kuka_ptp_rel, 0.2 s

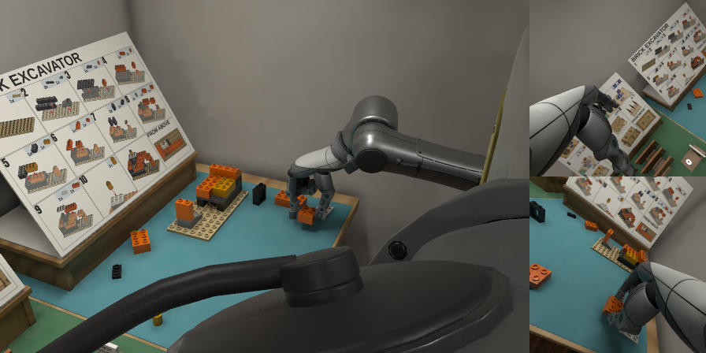R joints 0 46 -12 120 34 -67 20, 530 -390 44, 1 0 -100, 98 19 1, 14, tips 15 28 134, 17 69 135, 7 48 69, -11 45 61. L joints 58 49 -33 128 53 -110 67, 607 184 370, 0 0 -100, -100 0 0, 104, tips 9 10 133, 25 -112 135, 6 -113 135, -11 -113 131. Torso joints 732. Base. Camera 87 282 581, 55 -67 -50, -77 -63 0

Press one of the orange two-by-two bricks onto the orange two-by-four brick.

R: PTP_REL {A1 5.80, A2 0.28, A3 -1.38, A4 -1.52, A5 1.68, A6 -3.46, A7 0.95}
R: GRIP(0.0)
R: SET_ring({ring_x 0.0, ring_y 1.4, ring_z -0.2})
L: PTP_REL {A1 0.00, A2 -0.01, A3 -0.03, A4 -0.10, A5 -0.03, A6 0.06, A7 -0.06}
